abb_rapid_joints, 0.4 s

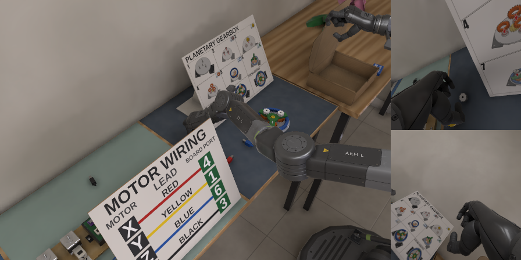R joints 78 68 -68 131 19 -47 65, 516 -194 344, 72 16 -67, 62 28 73, 20, tips 17 23 107, 17 71 108, 7 44 74, -10 41 66, -21 39 59. L joints 77 22 -84 45 49 -57 58, 707 253 44, 0 0 -100, -92 -38 0, 22, tips 17 -21 106, 17 -73 107, 7 -44 74, -10 -40 66, -22 -39 59. Torso joints 295. Base. Camera 133 899 958, 47 -51 -72, -74 -67 0
T_ROB_R: MoveAbsJ [77.8,68.4,-67.8,131.3,19.0,-47.3,65.0], vmax, fine, tool0;
T_ROB_R: g_MoveTo 19.7;
T_ROB_R: Set_thumb [16.5,22.6,106.6];
T_ROB_R: Set_index [17.0,70.6,107.5];
T_ROB_R: Set_middle [6.5,43.9,74.3];
T_ROB_R: Set_ring [-9.8,40.7,66.2];
T_ROB_R: Set_little [-21.2,38.6,59.2];
T_ROB_L: MoveAbsJ [76.8,21.8,-83.5,44.8,48.6,-56.6,57.6], vmax, fine, tool0;
T_ROB_L: g_MoveTo 21.7;
T_ROB_L: Set_thumb [16.7,-21.5,106.3];
T_ROB_L: Set_index [16.9,-72.7,107.1];
T_ROB_L: Set_middle [6.6,-43.5,74.3];
T_ROB_L: Set_ring [-9.8,-40.2,65.9];
T_ROB_L: Set_little [-21.7,-39.1,59.4];
Set_torso [295.4];
Set_base [0.0,0.0,0.0];

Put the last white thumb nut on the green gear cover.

T_ROB_R: g_MoveTo 19.8;
T_ROB_R: Set_thumb [16.5,22.4,106.6];
T_ROB_R: Set_index [17.0,70.7,107.5];
T_ROB_R: Set_middle [6.5,43.6,74.0];
T_ROB_R: Set_ring [-9.8,40.7,66.4];
T_ROB_R: Set_little [-20.5,38.7,58.4];
T_ROB_L: MoveAbsJ [74.9,19.2,-83.2,39.4,48.2,-53.3,56.4], vmax, fine, tool0;
T_ROB_L: g_MoveTo 21.8;
T_ROB_L: Set_thumb [16.7,-21.3,106.3];
T_ROB_L: Set_index [16.9,-72.8,107.1];
T_ROB_L: Set_middle [6.6,-43.6,73.6];
T_ROB_L: Set_ring [-9.8,-40.2,65.5];
T_ROB_L: Set_little [-21.5,-39.1,59.4];
Set_base [-0.1,0.0,0.0];
